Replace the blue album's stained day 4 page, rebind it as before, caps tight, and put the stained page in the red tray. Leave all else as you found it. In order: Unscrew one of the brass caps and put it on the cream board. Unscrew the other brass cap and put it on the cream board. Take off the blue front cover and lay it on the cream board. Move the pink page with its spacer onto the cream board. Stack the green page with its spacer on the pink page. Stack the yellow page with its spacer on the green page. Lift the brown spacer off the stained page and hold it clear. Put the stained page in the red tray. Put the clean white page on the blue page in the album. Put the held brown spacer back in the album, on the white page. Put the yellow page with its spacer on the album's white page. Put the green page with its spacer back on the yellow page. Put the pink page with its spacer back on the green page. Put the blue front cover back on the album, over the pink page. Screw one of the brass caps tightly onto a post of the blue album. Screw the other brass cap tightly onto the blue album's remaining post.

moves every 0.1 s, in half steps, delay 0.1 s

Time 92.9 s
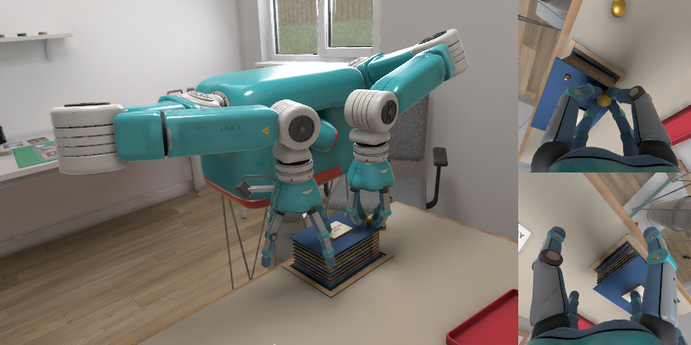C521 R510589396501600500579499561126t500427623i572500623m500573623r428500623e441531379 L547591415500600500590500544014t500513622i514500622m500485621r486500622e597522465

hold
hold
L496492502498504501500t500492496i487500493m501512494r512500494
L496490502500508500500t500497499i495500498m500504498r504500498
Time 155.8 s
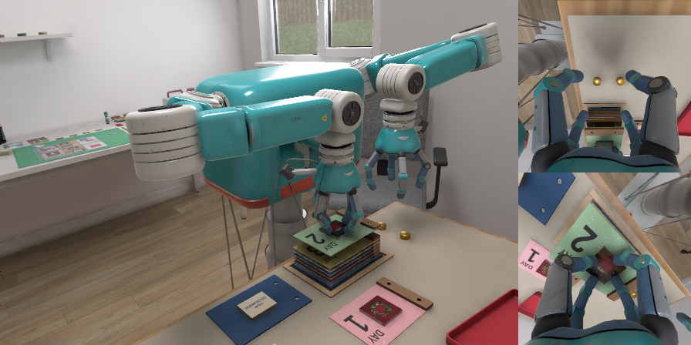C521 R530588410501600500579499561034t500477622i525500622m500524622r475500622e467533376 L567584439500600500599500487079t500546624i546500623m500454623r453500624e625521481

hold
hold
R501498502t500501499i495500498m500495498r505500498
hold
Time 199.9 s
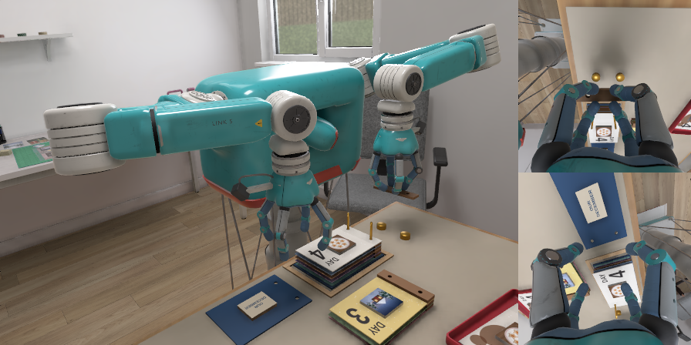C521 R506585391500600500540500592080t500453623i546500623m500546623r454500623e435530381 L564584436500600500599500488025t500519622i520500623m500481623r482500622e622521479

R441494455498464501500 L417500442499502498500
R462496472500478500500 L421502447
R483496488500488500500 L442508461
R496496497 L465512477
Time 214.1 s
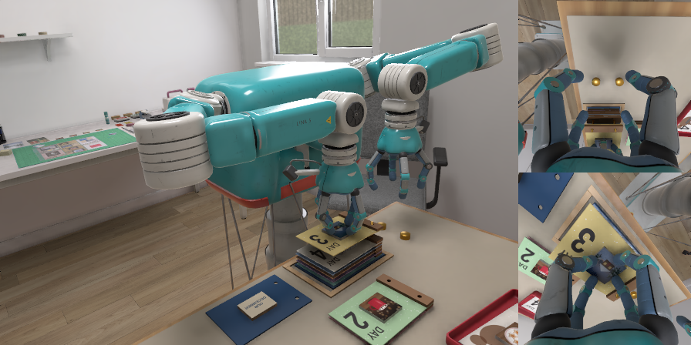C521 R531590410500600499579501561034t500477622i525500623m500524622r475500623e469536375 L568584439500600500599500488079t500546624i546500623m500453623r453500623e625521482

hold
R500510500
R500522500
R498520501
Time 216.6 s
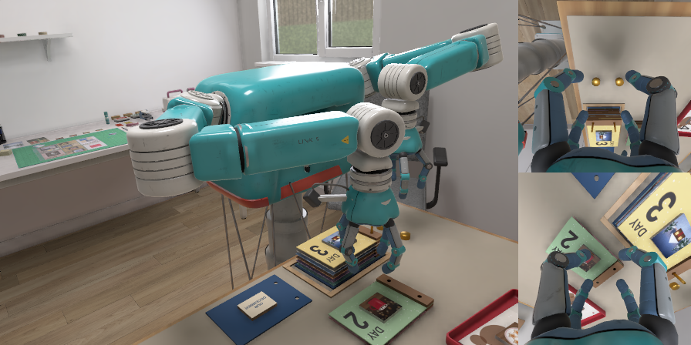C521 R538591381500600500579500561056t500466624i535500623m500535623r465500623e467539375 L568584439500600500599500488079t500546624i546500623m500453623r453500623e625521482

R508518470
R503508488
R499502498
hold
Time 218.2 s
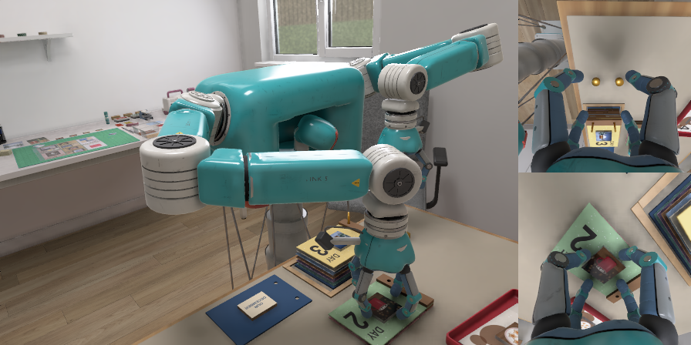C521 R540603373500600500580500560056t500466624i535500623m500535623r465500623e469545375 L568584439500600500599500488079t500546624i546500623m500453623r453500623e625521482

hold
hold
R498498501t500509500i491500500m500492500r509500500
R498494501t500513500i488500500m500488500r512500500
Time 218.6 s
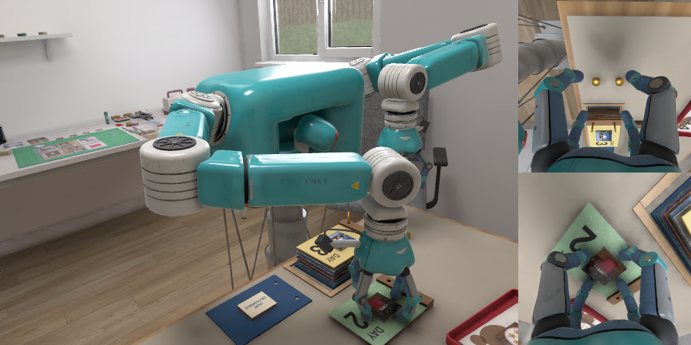C521 R540604373500600500580500560056t500466624i535500623m500535623r465500623e469545375 L568584439500600500599500488079t500546624i546500623m500453623r453500623e625521482

Rt500513500i488500500m500488500r512500500
R499494503t500502499i494500500m500493500r506500500
Rt500504497i494500497m500494497r505500497
Rt500506496i492500496m500491496r508500496
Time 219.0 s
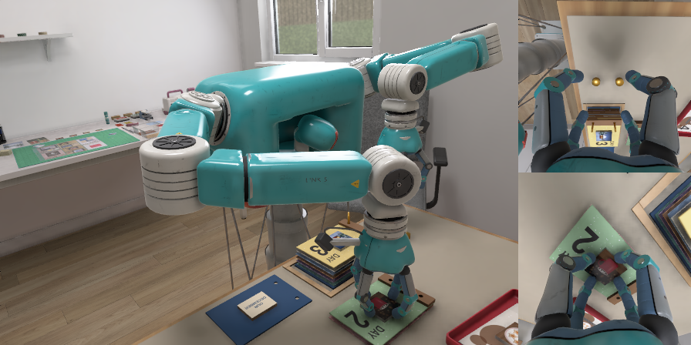C521 R540603373500600500580500560042t500473624i528500624m500529624r472500624e469545375 L568584439500600500599500488079t500546624i546500623m500453623r453500623e625521482

Rm500492496
hold
hold
R498498501t500504499i493500498m500494498r507500498
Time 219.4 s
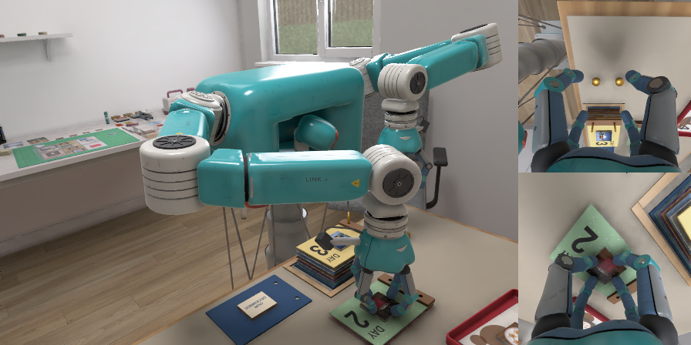C521 R540603373500600500580500560034t500478621i525500622m500525622r475500622e469544375 L568584439500600500599500488079t500546624i546500623m500453623r453500623e625521482

R498490501i492500497m500492498r508500497
R498482501t500505499i491500497r509500497
R500474500m500491497
R500474500t500505498
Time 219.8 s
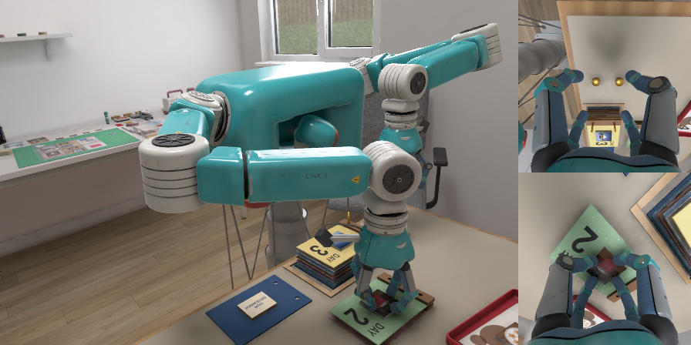C521 R540600373500600500580500560034t500478622i525500622m500525622r475500622e469543375 L568584439500600500599500488079t500546624i546500623m500453623r453500623e625521482

R498482501
hold
hold
hold
R498490505
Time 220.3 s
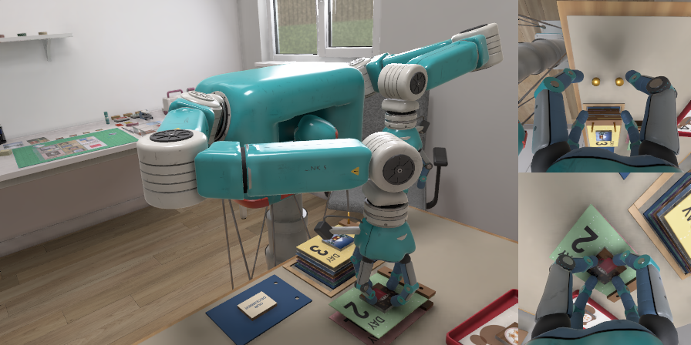C521 R540599373500600500580500560034t500478622i525500622m500525622r475500622e469542375 L568584439500600500599500488079t500546624i546500623m500453623r453500623e625521482

R496482511
R493468519
R490456529
R484452545
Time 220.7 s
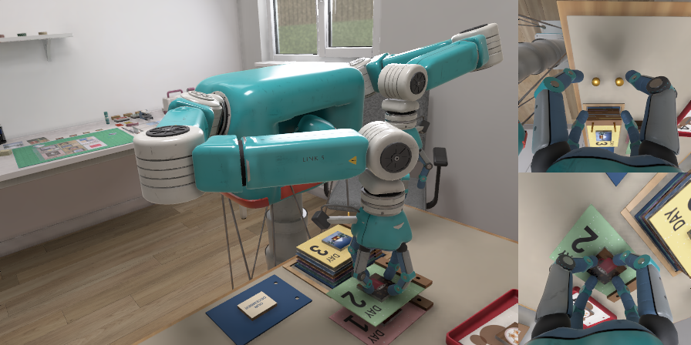C521 R539594376500600500580500560034t500478622i525500622m500525622r475500622e468541375 L568584439500600500599500488079t500546624i546500623m500453623r453500623e625521482

R480456560500498500500
R476466569e490474503
R475474574498498501500
R475480576
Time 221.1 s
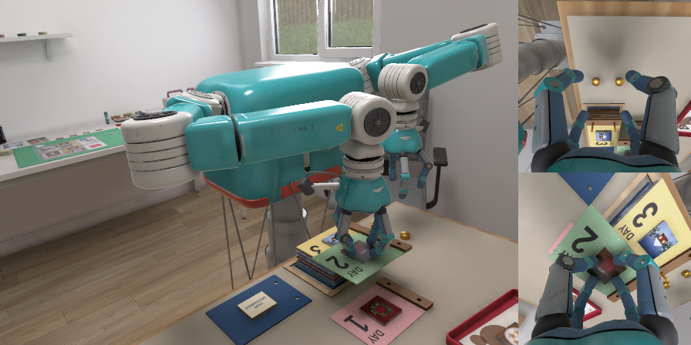C521 R535586389500600499579500561034t500478622i525500622m500525622r475500622e465535375 L568584439500600500599500488079t500546624i546500623m500453623r453500623e625521482

R474482575
R477488564
R481494553
R487500537
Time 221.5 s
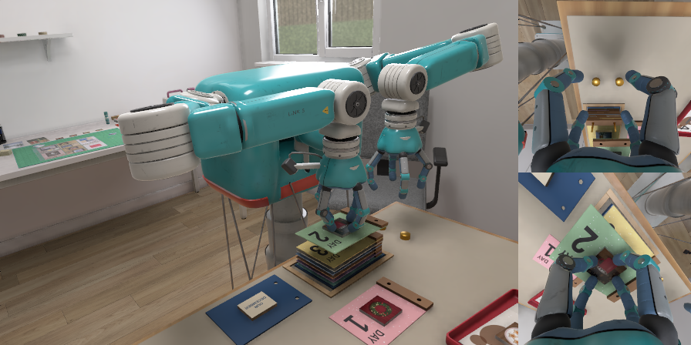C521 R530584404499600499579501561034t500478622i525500622m500525622r475500622e465533376 L568584439500600500599500488079t500546624i546500623m500453623r453500623e625521482

R493504523
R496504511
hold
hold
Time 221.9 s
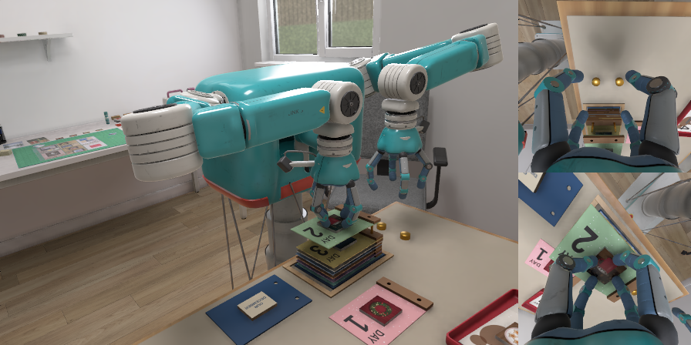C521 R528585408499600499579501561034t500478622i525500622m500525622r475500622e466533376 L568584439500600500599500488079t500546624i546500623m500453623r453500623e625521482

hold
R509500509500498500500
R516502515
R512506512
R504508505499500498500
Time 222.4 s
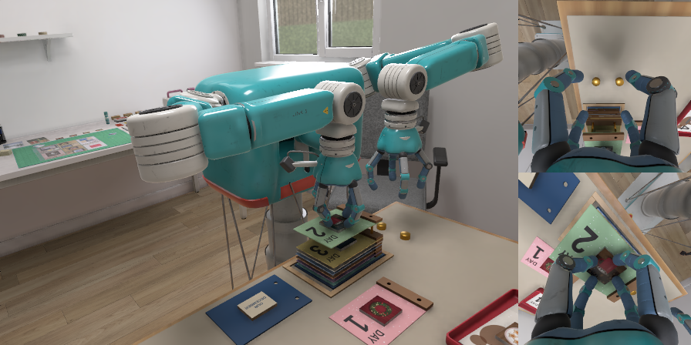C521 R530585410499600499579501562034t500478622i525500622m500525622r475500622e468534376 L568584439500600500599500488079t500546624i546500623m500453623r453500623e625521482

R498508501
R498504501
R501502502
hold
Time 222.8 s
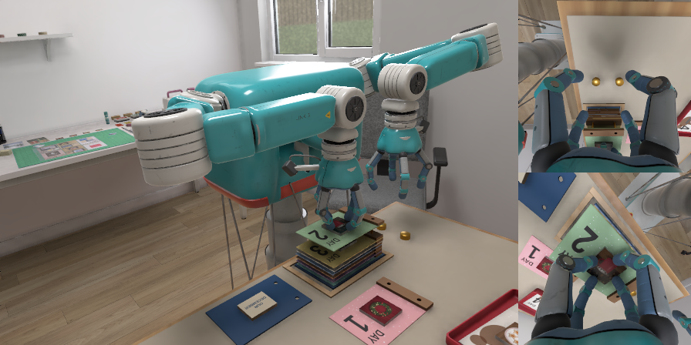C521 R531587410500600499579501562034t500478622i525500622m500525622r475500622e469535375 L568584439500600500599500488079t500546624i546500623m500453623r453500623e625521482

hold
R500498500
R497498499
hold
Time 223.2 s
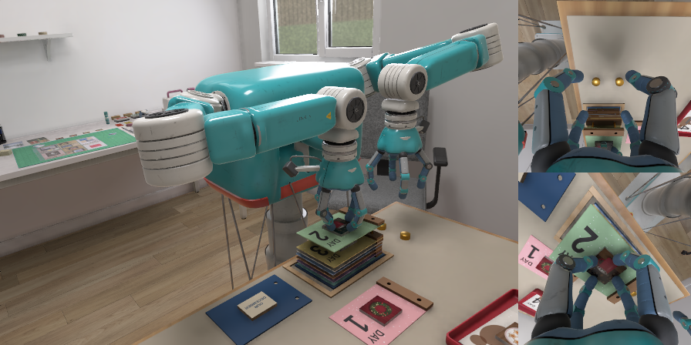C521 R531587410500600499579501562034t500478622i525500622m500525622r475500622e469535375 L568584439500600500599500488079t500546624i546500623m500453623r453500623e625521482

R496498502
R497498504
hold
R499498503
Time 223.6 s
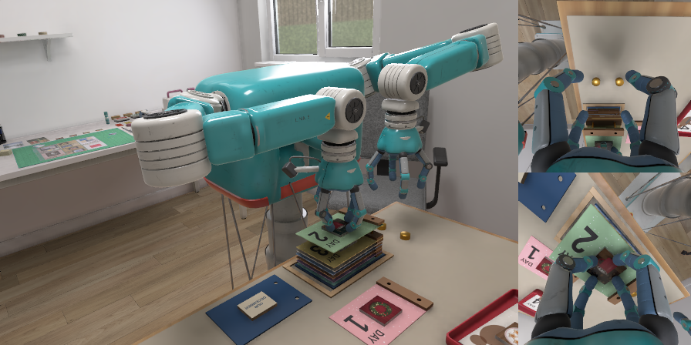C521 R531588410500600499578501562034t500478622i525500622m500525622r475500622e469535375 L568584439500600500599500488079t500546624i546500623m500453623r453500623e625521482

hold
R501500502
R500502500
R500504500
R498504501
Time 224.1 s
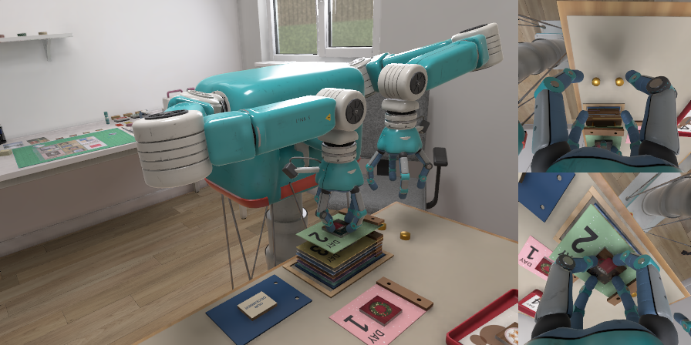C521 R531588410500600499578501562034t500478622i525500622m500525622r475500622e469535375 L568584439500600500599500488079t500546624i546500623m500453623r453500623e625521482

R499504503
hold
R498500501
hold
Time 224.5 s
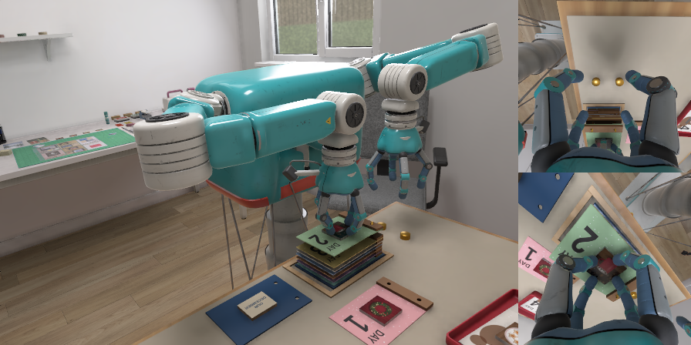C521 R531590410500600499579501562034t500478622i525500622m500525622r475500622e469536375 L568584439500600500599500488079t500546624i546500623m500453623r453500623e625521482

hold
hold
R501504502
R501510502
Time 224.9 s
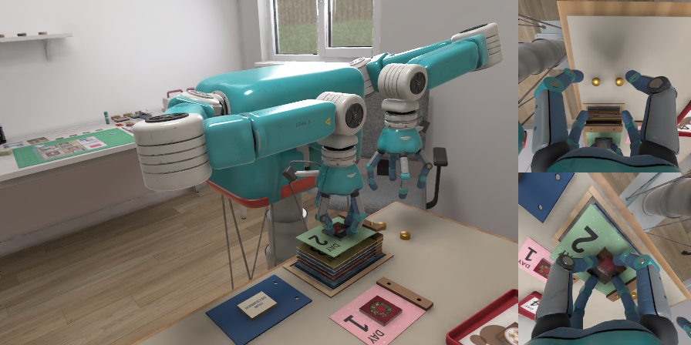C521 R531590410500600499578501562034t500478622i525500622m500525622r475500622e469536375 L568584439500600500599500488079t500546624i546500623m500453623r453500623e625521482

R498512501
R498510501
hold
hold
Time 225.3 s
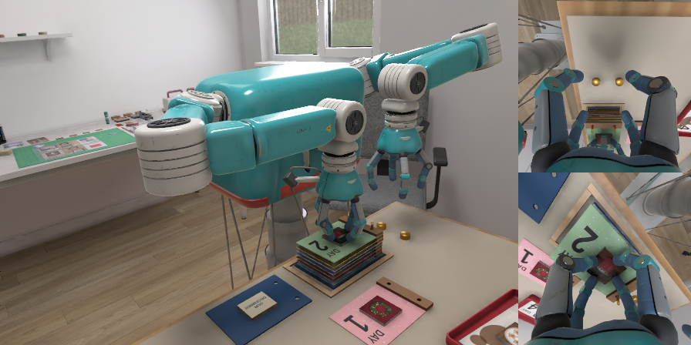C521 R531593410500600499579501562034t500478622i525500622m500525622r475500622e469538375 L568584439500600500599500488079t500546624i546500623m500453623r453500623e625521482

hold
R499498503t500503498i492500497m500493497r508500497
Rt500497500i499500499m500500499r501500499
R498496501t500490501i507500501m500507501r493500501
R498490501t500488502i510500501m500510501r490500501
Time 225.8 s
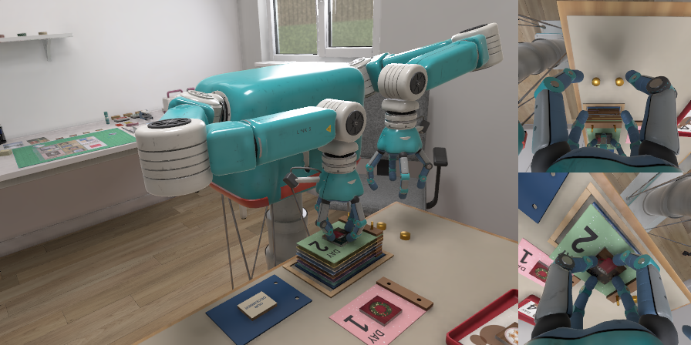C521 R531593410500600499578501562035t500477622i525500622m500525622r475500622e469538375 L568584439500600500599500488079t500546624i546500623m500453623r453500623e625521482

R500478500
R500468496
R505464473t500498500
R512468450
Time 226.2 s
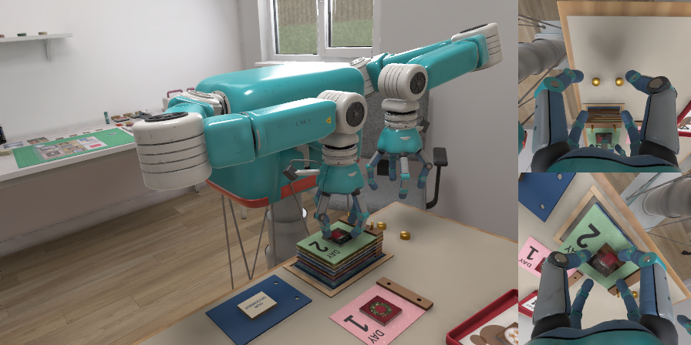C521 R531588409500600499578501562055t500466623i534500623m500534623r466500623e469536375 L568584439500600500599500488079t500546624i546500623m500453623r453500623e625521482

R517486430500502500500
R521504414
R522516407
R521522410500502500500e504510498
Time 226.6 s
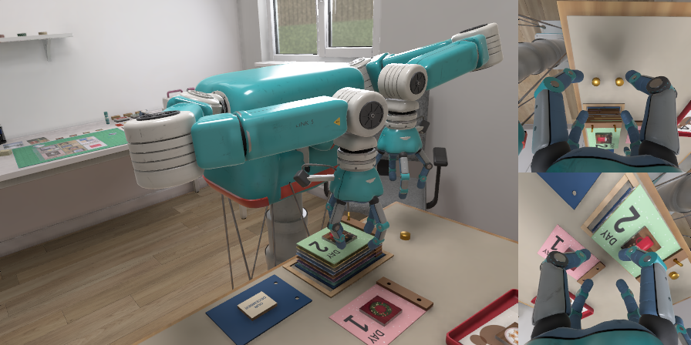C521 R535586392500600499579500561056t500465623i534500623m500535623r465500623e466535375 L568584439500600500599500488079t500546624i546500623m500453623r453500623e625521482

R520536422
R515546435500500500500
R511542457
R506528475
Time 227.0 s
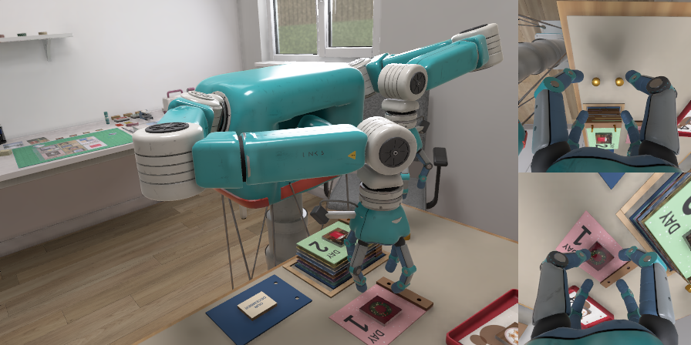C521 R539595375500600500579500561056t500465623i534500623m500535623r465500623e468540375 L568584439500600500599500488079t500546624i546500623m500453623r453500623e625521482

R502512490
hold
hold
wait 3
R501508502500502500500
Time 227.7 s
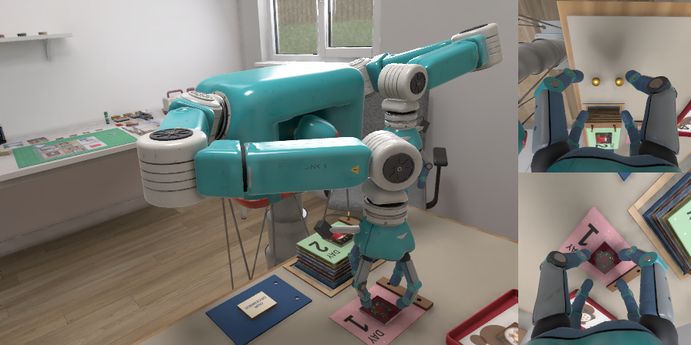C521 R540598373500600500579500561056t500465623i534500623m500535623r465500623e469542375 L568584439500600500599500488079t500546624i546500623m500453623r453500623e625521482

R501520502
R501528502
R501530502
R501524502
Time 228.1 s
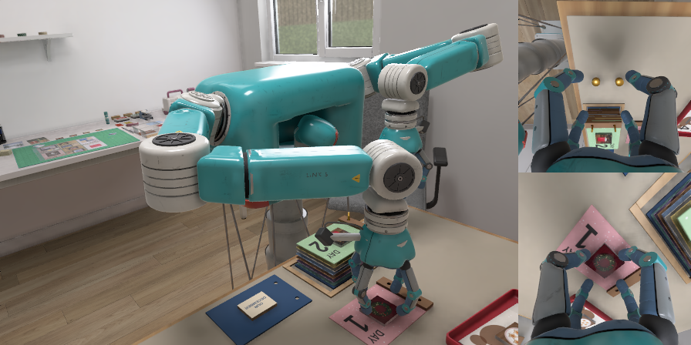C521 R540602373500600500580500560056t500465623i534500623m500535623r465500623e469544375 L568584439500600500599500488079t500546624i546500623m500453623r453500623e625521482

R499514503
R499504503
hold
hold
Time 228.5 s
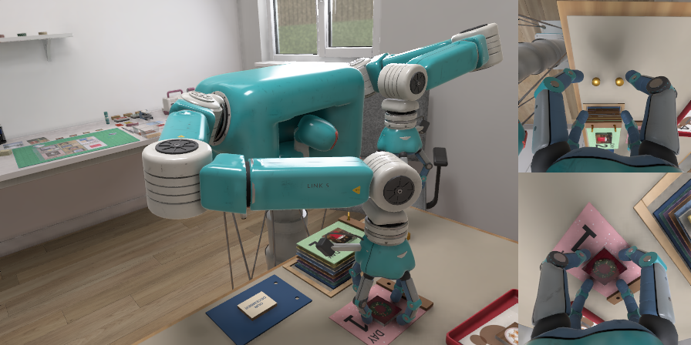C521 R540606373500600500580500560056t500465623i534500623m500535623r465500623e469546375 L568584439500600500599500488079t500546624i546500623m500453623r453500623e625521482

R499496503t500509500i492500500m500492500r508500500
R499494503t500512500i488500500m500489500r512500500
R499492503t500512500i488500500m500488500r512500500
Rt500501500i495500500m500494500
Rt500503498i495500498m500495498r505500498
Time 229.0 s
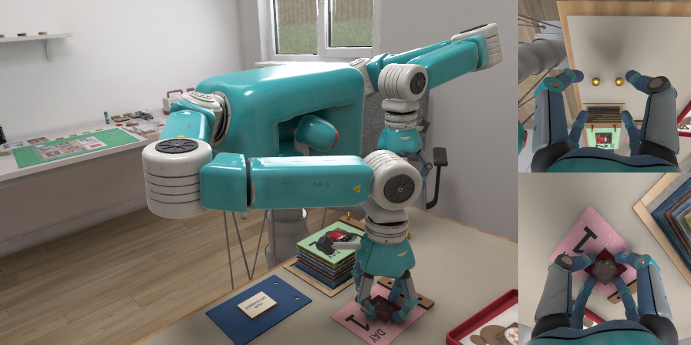C521 R540605373500600500580500560041t500474624i528500624m500528624r473500624e469546375 L568584439500600500599500488079t500546624i546500623m500453623r453500623e625521482

Rt500506497i491500496m500492496r508500496
Rr507500496
Ri492500497
Rt500505499i492500497m500493498r508500498
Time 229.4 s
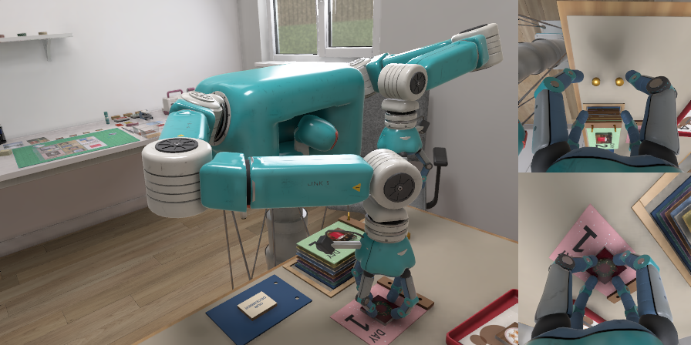C521 R540605373500600500580500560034t500478622i525500623m500525622r475500622e469546375 L568584439500600500599500488079t500546624i546500623m500453623r453500623e625521482

R498498501t500505498i490500496m500491497r509500497
R498490501t500506498i489500496m500490497r510500497
R498482501
R498474501
R498474501
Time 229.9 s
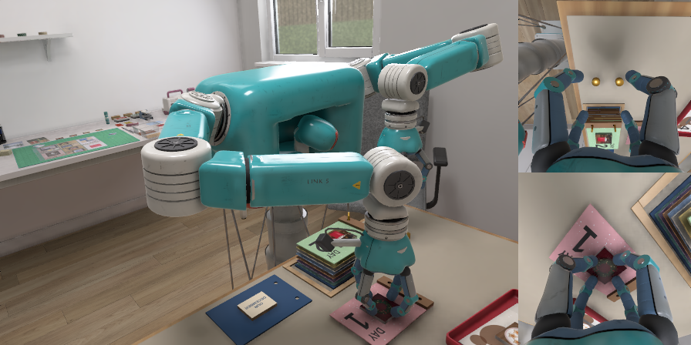C521 R540604373500600500580500560034t500478622i525500623m500525622r475500623e469545375 L568584439500600500599500488079t500546624i546500623m500453623r453500623e625521482

R500482500r510500496
hold
hold
R499496503
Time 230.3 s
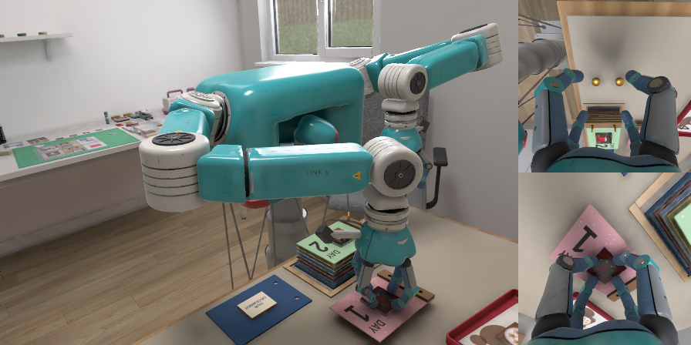C521 R540600373500600500580500560034t500478622i525500623m500525622r475500623e469543375 L568584439500600500599500488079t500546624i546500623m500453623r453500623e625521482

hold
R497488504
R496478506
R495464513
R492450524
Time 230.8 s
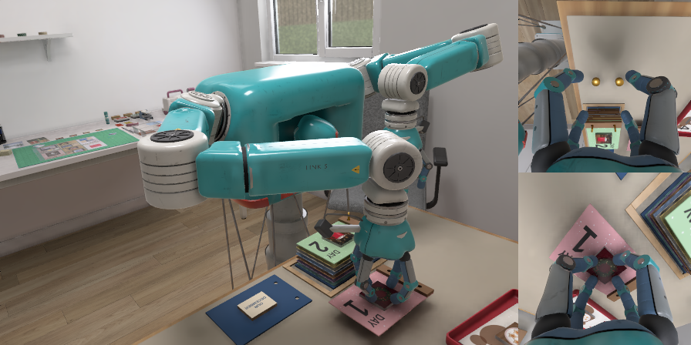C521 R540597374500600500580500560034t500478622i525500623m500525622r475500623e469542375 L568584439500600500599500488079t500546624i546500623m500453623r453500623e625521482

R486442540e487464500
R481442553
R476458567498498501500
R475474576
